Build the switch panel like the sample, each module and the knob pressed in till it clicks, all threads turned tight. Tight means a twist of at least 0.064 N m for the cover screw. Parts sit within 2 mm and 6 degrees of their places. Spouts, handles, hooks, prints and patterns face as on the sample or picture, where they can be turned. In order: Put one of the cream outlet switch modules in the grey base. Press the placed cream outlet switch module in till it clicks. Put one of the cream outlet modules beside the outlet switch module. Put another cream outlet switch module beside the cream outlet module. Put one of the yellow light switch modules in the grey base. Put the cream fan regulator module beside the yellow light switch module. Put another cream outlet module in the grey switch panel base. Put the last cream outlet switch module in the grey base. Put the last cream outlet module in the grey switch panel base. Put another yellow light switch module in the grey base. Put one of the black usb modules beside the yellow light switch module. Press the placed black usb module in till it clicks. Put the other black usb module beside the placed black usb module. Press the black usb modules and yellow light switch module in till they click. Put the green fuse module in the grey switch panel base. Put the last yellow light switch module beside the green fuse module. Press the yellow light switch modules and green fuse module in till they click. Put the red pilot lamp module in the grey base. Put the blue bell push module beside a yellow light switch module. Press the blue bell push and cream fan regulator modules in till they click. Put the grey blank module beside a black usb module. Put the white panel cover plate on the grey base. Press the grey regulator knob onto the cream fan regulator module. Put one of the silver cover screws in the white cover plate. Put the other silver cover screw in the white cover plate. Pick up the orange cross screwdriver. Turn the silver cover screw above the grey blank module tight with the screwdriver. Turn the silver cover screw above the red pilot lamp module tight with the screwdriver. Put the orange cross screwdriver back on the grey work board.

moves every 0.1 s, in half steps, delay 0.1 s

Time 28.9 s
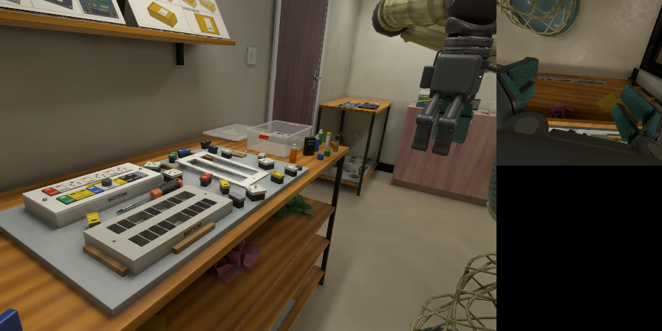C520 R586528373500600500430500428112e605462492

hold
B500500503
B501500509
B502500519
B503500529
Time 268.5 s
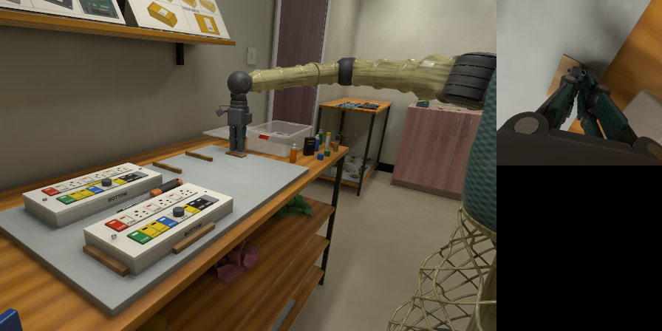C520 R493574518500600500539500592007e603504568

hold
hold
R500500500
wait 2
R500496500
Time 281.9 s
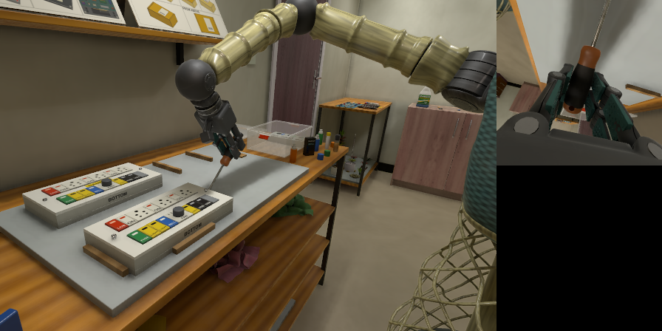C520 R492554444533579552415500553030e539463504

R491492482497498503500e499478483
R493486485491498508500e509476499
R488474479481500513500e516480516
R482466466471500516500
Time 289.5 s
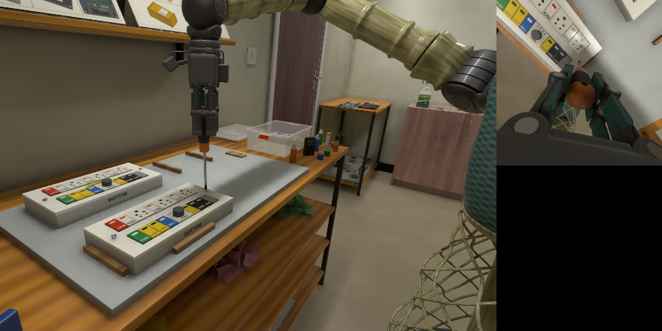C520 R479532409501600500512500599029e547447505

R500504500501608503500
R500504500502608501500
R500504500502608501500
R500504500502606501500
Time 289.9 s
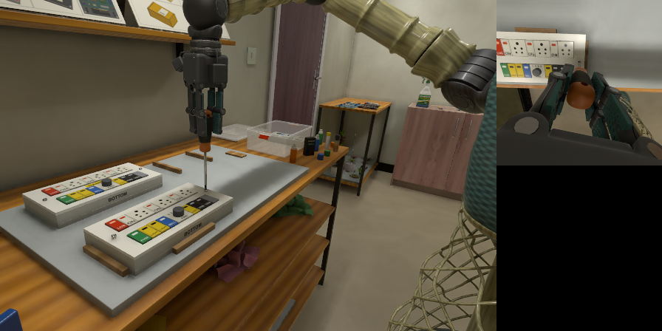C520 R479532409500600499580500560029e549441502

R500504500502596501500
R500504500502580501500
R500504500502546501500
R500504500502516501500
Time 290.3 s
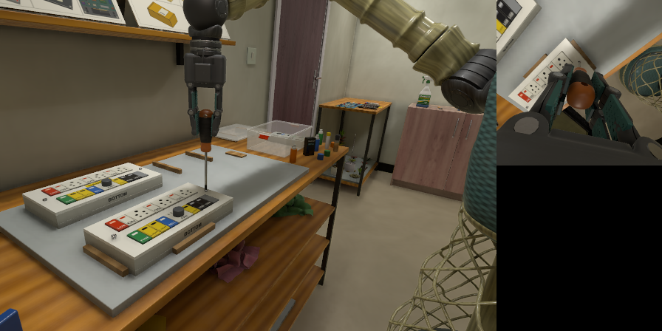C520 R479532409500600499600500493029e551433497

hold
hold
R500496500
R500490500500496500500
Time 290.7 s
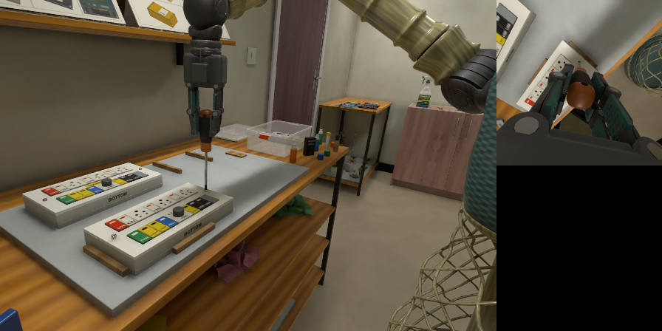C520 R479532409500600500599500486029e551432496

R500488500500476500500
R502494501500450500500
R500500500500424500500
R500500500500406500500
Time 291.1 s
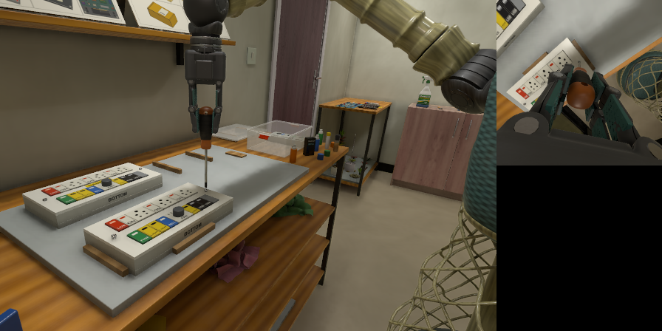C520 R479530409500600500599500513029e551434498

R500500500500398500500
R500500500500396500500e488542523
R501498498500396500500
R500500500500396500500
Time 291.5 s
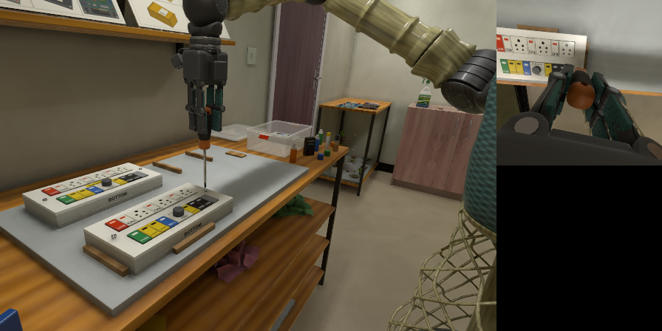C520 R479530409500600500562500579029e549441502

R500500500500396500500
R501500498500396500500
R501498498500396500500
R502500501498396499500
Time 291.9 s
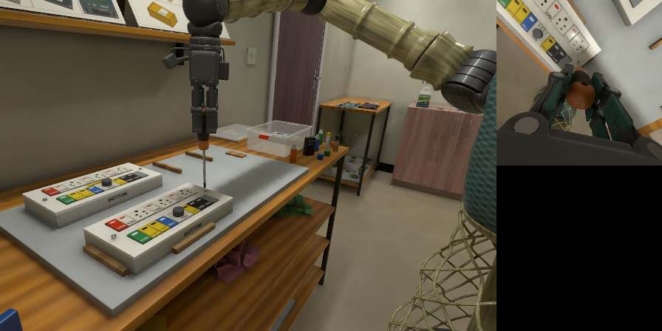C520 R479530409500600500488500599029e547448506

R502500501498394499500
R500500500500396500500
R499498497500396500500e491528508
R501500498500396500500
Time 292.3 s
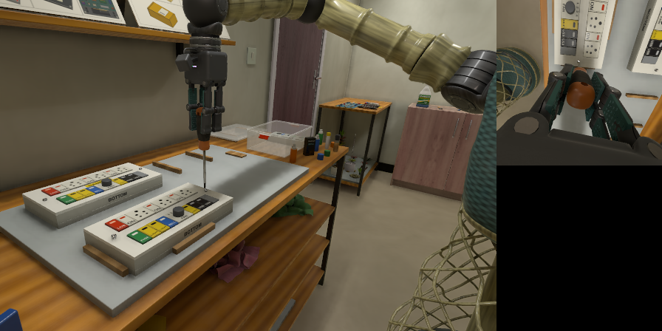C520 R479530410500600500420500561029e546454508

R500500500500396500500
R502500501500396500500
R501498498500396500500
R501500498500394500500
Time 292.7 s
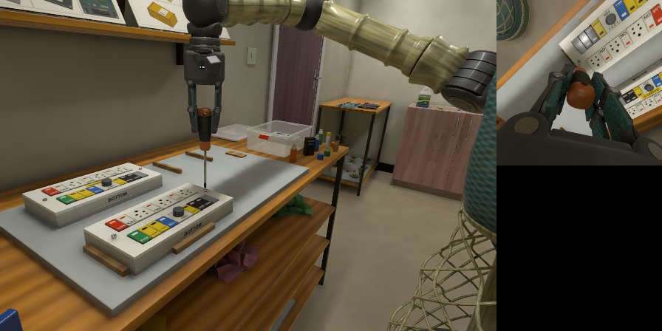C520 R479530410500600500401500486029e544459510

R500500500500396500500
R500498500500396500500e494524506
R501498498500394500500
R501500498500398500500
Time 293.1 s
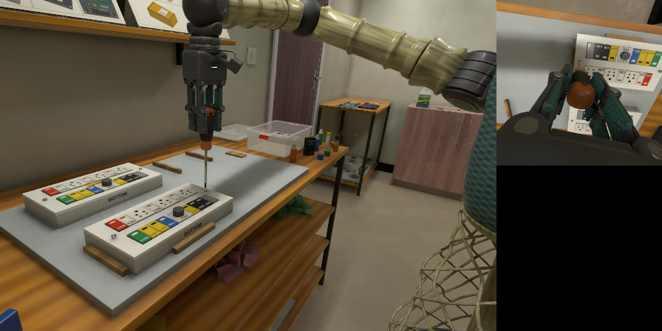C520 R479530410500600500441500419029e543463511

R502500501500416500500
R500498500500438500500
R501498498500466500500
hold
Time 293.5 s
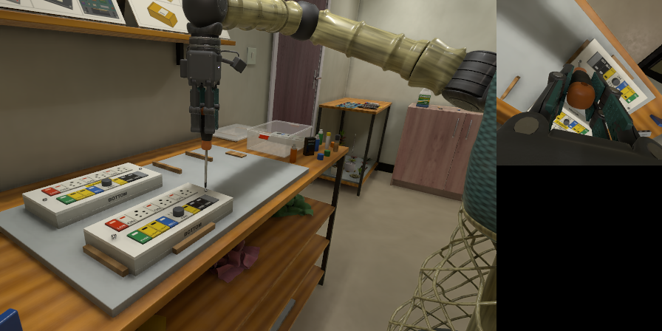C520 R478530410500600500494500400029e542466512

hold
R502500501500500500500
hold
R501500498
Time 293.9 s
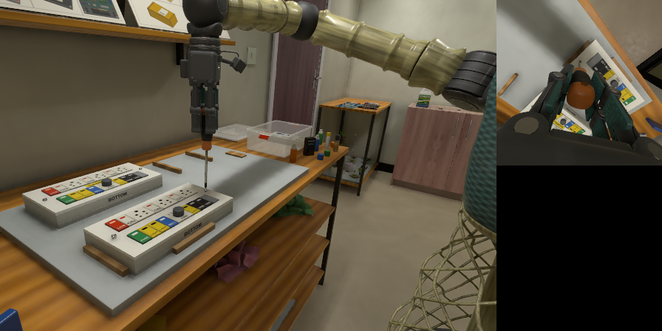C520 R479531410500600500496500400029e542467512

hold
R499502496
R501508498
R501512498500504500500
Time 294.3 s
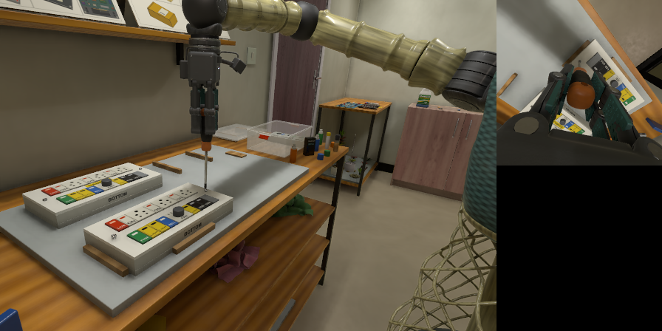C520 R478531409500600500496500400029e542467512

R500508500500524500500
R500506500502548501500
R500506500502576501500
R500506500502596501500e503492499
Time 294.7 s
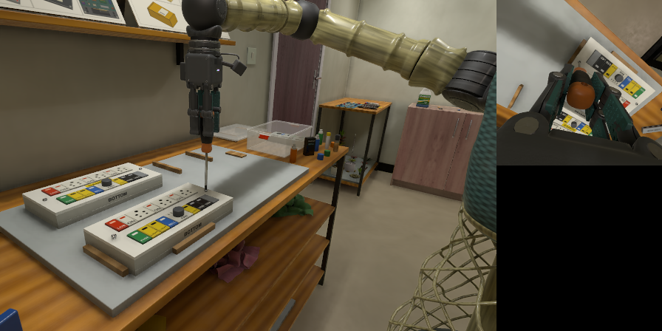C520 R479532409500600500471500404029e542466511

R500506500500604500500
R500506500500604500500
R500506500499606502500
R501506498501606503500
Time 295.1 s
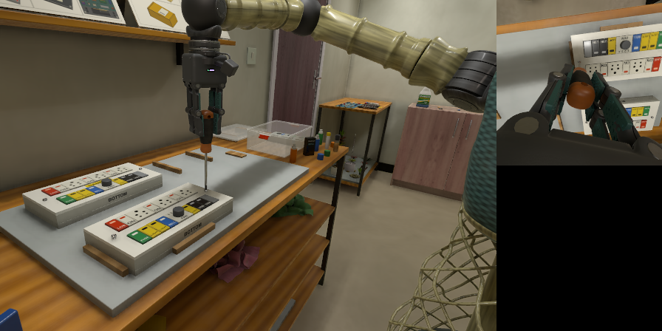C520 R479532409500600500412500452029e543463511

R501506498502606501500
R500506500500606500500
R500506500499606502500
R500506500501606503500e506482496
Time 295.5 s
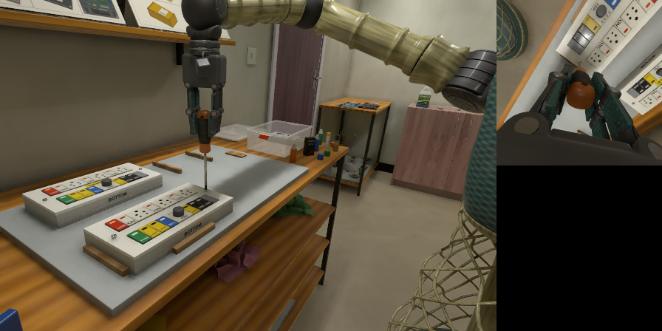C520 R479532409501600500404501530029e544458509

R499506497501606503500
R498506499501606503500
R500504500501606503500
R500504500501606503500
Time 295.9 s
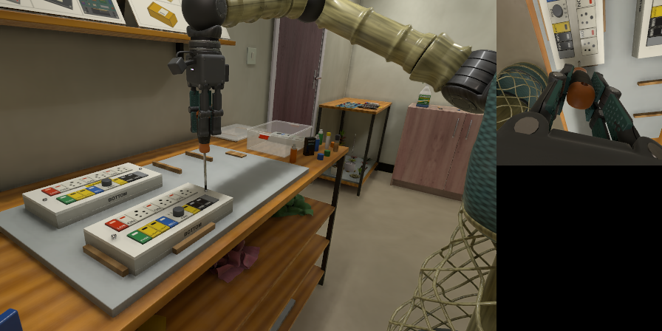C520 R479532409501600500454500589029e545453507

R500504500501606503500
R500504500501606503500e507478492
R500504500501606503500
R498504499502606501500
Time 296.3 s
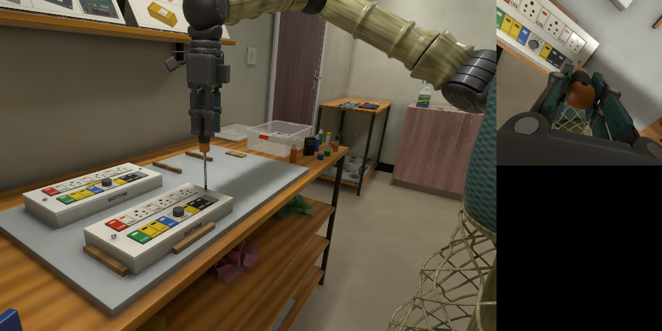C520 R479532409500600500531500595029e547448505

R498504499502606501500
R500504500502606501500
R500504500502606501500
R500504500502602501500
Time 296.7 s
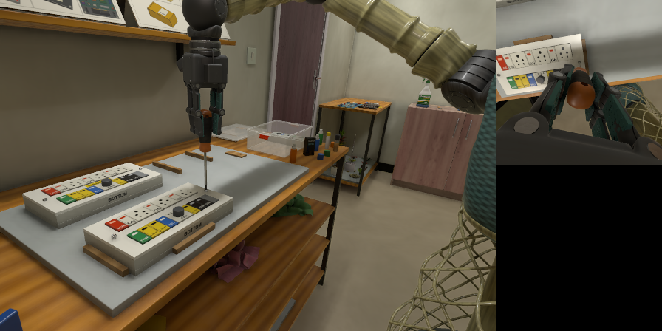C520 R479532409500600499590500544029e549441502

R500504500502586501500
R503504499502564501500
R502504501502536501500
R500504500
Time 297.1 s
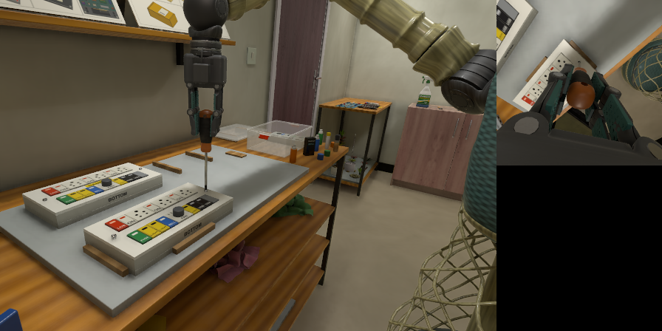C520 R479532409500600499599500489029e551434497

hold
hold
R500496500
R500490500502498501500
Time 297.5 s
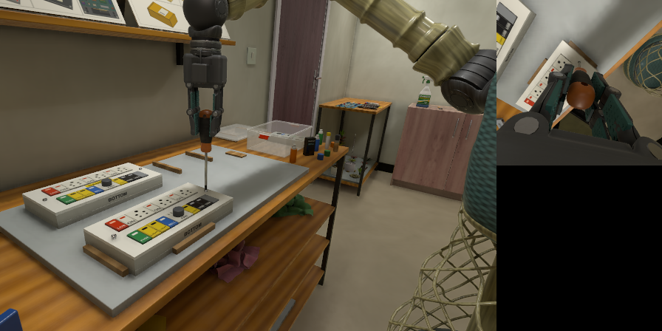C520 R479532409500600499599500487029e551434497

R500490500502476501500
R503494499500450500500e494522517
R500498500500426500500
R499500502500406500500
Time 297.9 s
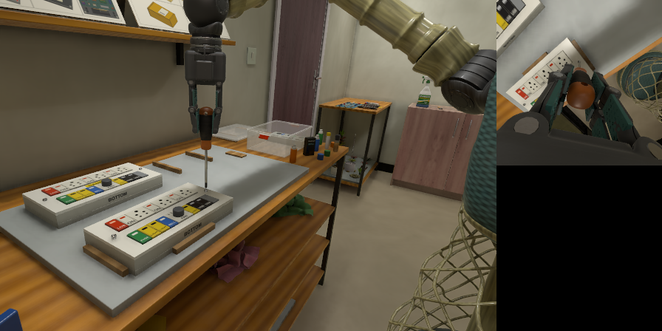C520 R479531409500600500599500513029e551435498

R500500500500398500500
R501500498498396499500
R501498498498396499500
R500500500500396500500
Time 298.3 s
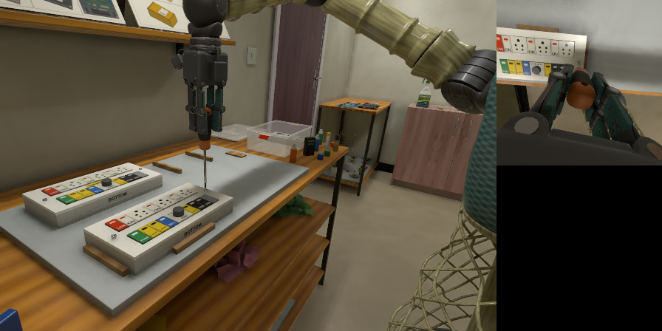C520 R479531409500600500562500578029e549443503

R503500499500396500500
R501500498500396500500e490534516
R500500500500396500500
R500500500500396500500
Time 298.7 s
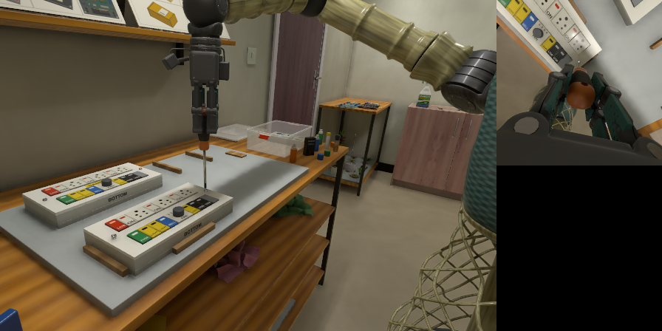C520 R479531409500600500487500599029e547449506

R503498499500396500500
R501498498500396500500
R501500498500394500500
R501500498500396500500
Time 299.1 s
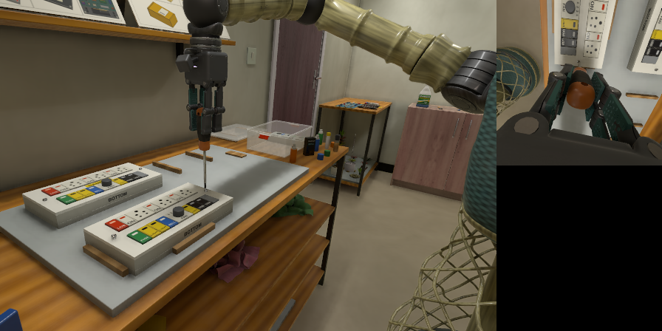C520 R479531409500600500421500561029e545455509

R500500500500396500500
R500500500501396498500e493526508
R501498498501394498500
R501500498500396500500
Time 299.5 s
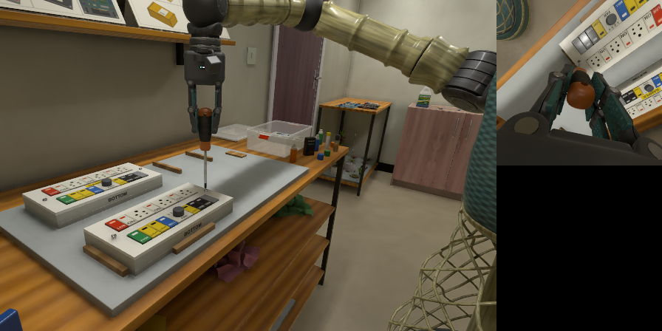C520 R479531409500600500401500486029e544460510

R500498500498396499500
R503498499498396499500
R501500498500396500500
R500500500500398500500e494522504
